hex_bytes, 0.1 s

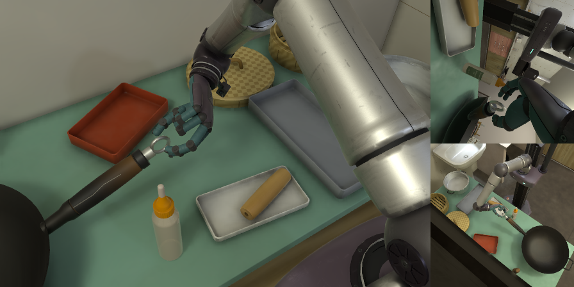R -91 571 528, -80 34 -49, 53 4 -84, 41, tips 15 17 124, 24 73 125, 6 74 125, -9 40 66, -21 38 60. Base. Camera 1620, 0 74 67, 100 -1 0

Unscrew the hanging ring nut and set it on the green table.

800800800800800800A778008108008007EA8008007EA800800800800800800800800800800
